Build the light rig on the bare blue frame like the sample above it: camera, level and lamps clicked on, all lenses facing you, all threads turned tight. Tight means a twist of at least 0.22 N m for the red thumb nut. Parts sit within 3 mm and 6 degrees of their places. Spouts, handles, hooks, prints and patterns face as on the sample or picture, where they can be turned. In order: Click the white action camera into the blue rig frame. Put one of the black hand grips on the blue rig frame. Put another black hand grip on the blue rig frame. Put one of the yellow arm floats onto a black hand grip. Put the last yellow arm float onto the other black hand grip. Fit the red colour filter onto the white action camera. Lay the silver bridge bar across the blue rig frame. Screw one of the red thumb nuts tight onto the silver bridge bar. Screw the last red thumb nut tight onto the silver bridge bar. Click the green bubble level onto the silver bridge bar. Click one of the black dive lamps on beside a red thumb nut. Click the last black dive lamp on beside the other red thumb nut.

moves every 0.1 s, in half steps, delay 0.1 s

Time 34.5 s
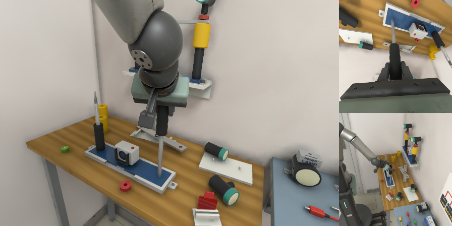C522 R498547356507573568400500510031e445438278

R500592500500500500500
R498592499
R500588500
R500578500
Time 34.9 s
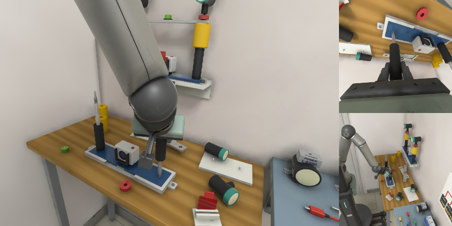C522 R498568356507573568400500510031e456445295

R500564500
R498544499
R501528498
R501514498
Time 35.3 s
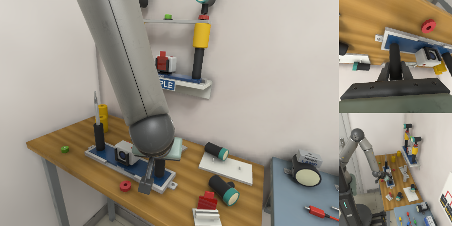C522 R498579356507573568400500510031e462452304

R500504500
hold
hold
R500502500500500500517
hold
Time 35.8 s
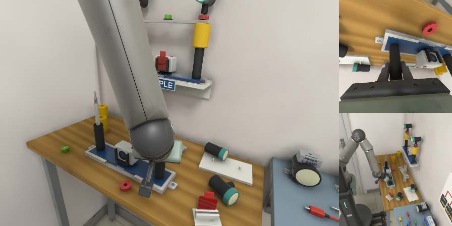C522 R498579356507573568400501510031e462452305

hold
hold
hold
hold
R497480488
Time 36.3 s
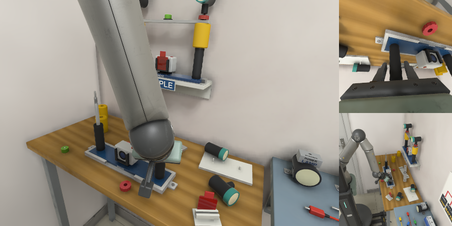C522 R498579356507573568400501510048e462452305

R497458475
R497438472
R498426480501500498524
R503416510
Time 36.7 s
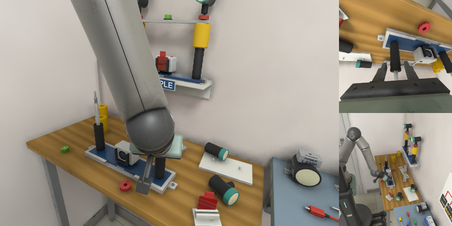C522 R498569351507573568400501510053e455444291

R506414538501500498500
R504414557504500498500
R496420563505500497500
R477438571505500497500
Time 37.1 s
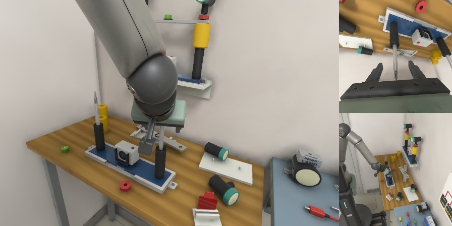C522 R498550360509571570401502510072e446439281

R453460575504500498500
R435482573502500497500
R427494570504500495500
R423502569504498498500
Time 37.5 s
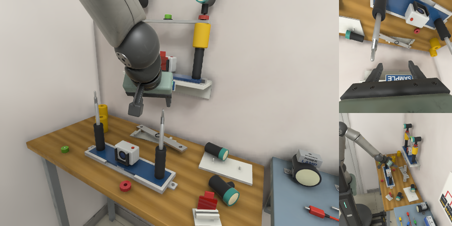C522 R487542376511569572401505510072e442439282

R423502569504498498500
R423502569
R422502566501498498500
R422502566
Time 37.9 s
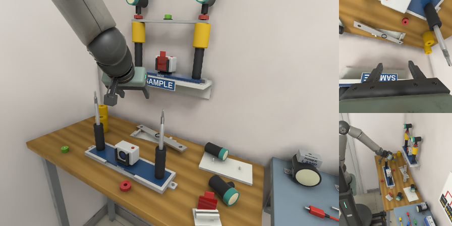C522 R470543392511567573401506509072e437440290

R422502566500498500500
R421504568500496500500
R423504569499496502500
R421502568499496502500
